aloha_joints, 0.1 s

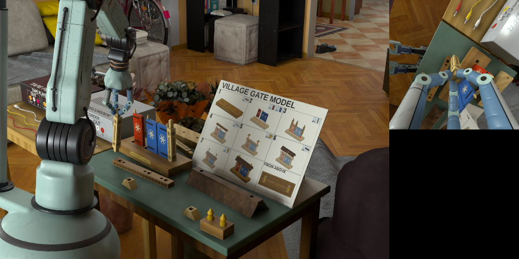R joints -23 3 117 7 46 28, 350 190 194, 2 17 -98, 99 -17 -1, 10, tips 0 -12 146, 13 6 146, -12 5 146. Torso joints 210. Base. Camera -877 -978 812, 76 53 -38, 57 -82 -1
[-0.401, 0.050, 2.043, 0.118, 0.802, 0.482, 0.07, 0.000, -0.012, 0.146, 0.013, 0.006, 0.146, -0.012, 0.005, 0.146, 0.210, 0.000, 0.000, 0.000]

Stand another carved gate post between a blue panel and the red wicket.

[-0.404, 0.072, 2.000, 0.069, 0.838, 0.846, 0.05, 0.000, -0.012, 0.146, 0.010, 0.005, 0.145, -0.009, 0.005, 0.145, 0.210, 0.000, 0.000, 0.000]
